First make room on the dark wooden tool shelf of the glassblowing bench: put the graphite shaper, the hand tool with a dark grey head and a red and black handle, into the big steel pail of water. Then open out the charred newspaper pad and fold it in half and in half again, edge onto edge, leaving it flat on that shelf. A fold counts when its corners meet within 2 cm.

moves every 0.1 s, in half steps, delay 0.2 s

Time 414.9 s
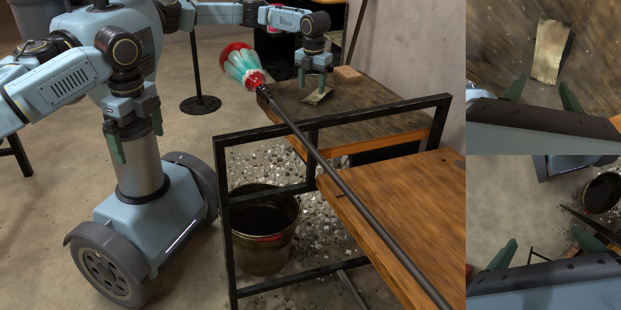C533 R446609426499600500550500587110e385574390 L558640553500600501574500433065e512588612

L525498526500502500518
L532496535
L533496537500500500507
L530496532
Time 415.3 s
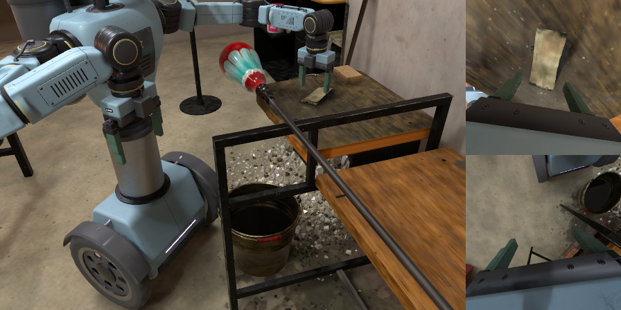C533 R446609426499600500550500587110e385575390 L563640558500600500573500432083e512588612

L523498525
L514498514
hold
L500500500498500500500
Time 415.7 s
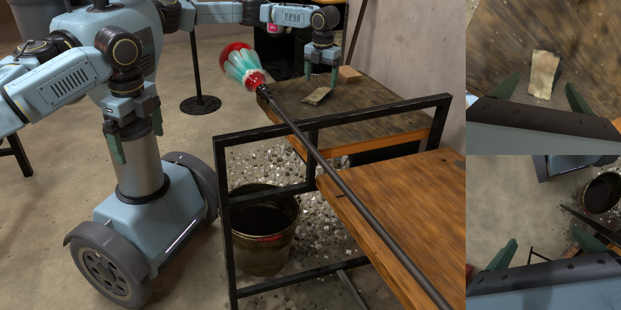C533 R446609426499600500550500587110e385575390 L568639563500600500573500432090e512587613

hold
L500500500500500500500
hold
L500500500500500500487
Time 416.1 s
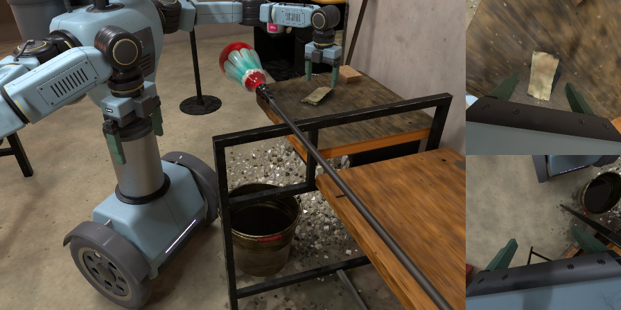C533 R446609426499600500550500587110e385575390 L568639563500600500573500432090e511587613

L506504501502506500500
L514506502502514500471
L522510503502524502500
L527512506502530502469
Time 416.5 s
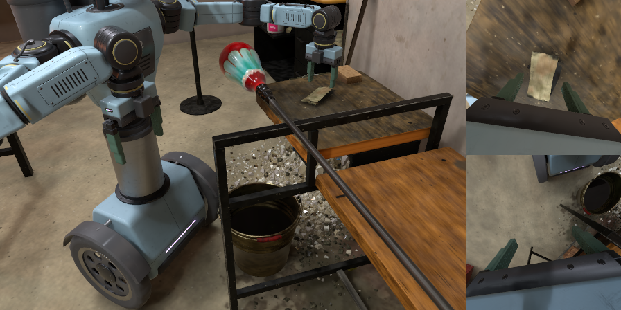C533 R446609426499600500550500587110e385575390 L569640563500600501570501429063e512588612

L527512506504528503500
L524512503504524501492
L514516502502514500500
L508520503500506500500
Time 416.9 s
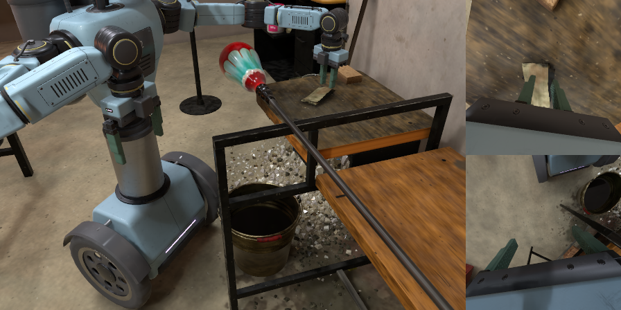C533 R446609426499600500550500587110e385575390 L575642564498600503554504416029e515588606

hold
L500504500
hold
hold
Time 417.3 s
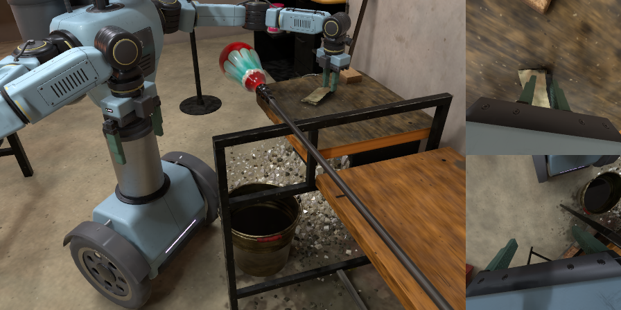C533 R446609426499600500550500587110e385575390 L576645565498600503551504414029e515589605

hold
L500510500
L500522500500502500500
L500524500
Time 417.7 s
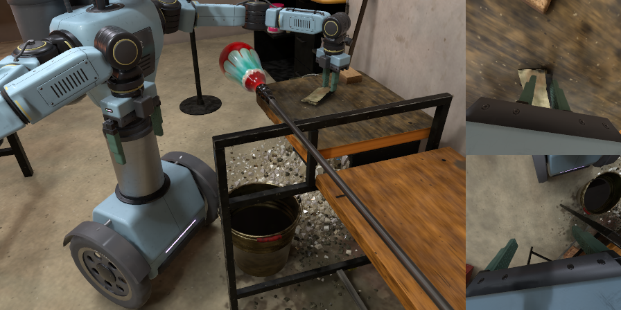C533 R446609426499600500550500587110e385575390 L576646565498600503551504414029e515590605

L500520500
hold
hold
L500500500
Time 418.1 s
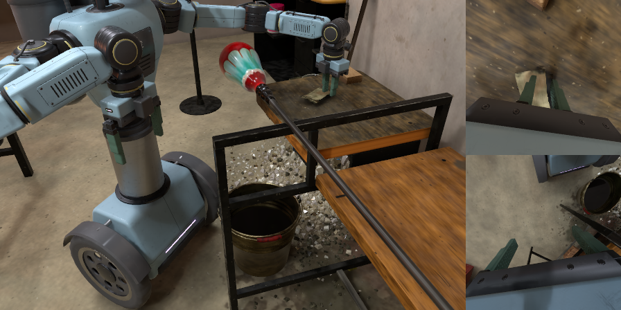C533 R446609426499600500550500587110e385575390 L576650565498600503550504414029e514591605

hold
hold
L500502500
L500506500
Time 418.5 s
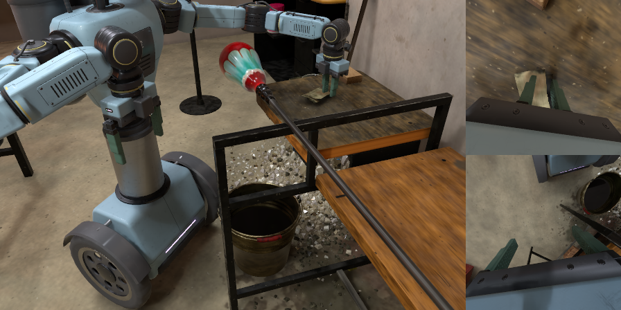C533 R446609426499600500550500587110e385575390 L576650565498600503550504414029e514591605

L500510500
L500512500
L500516502
L500516502500500500500
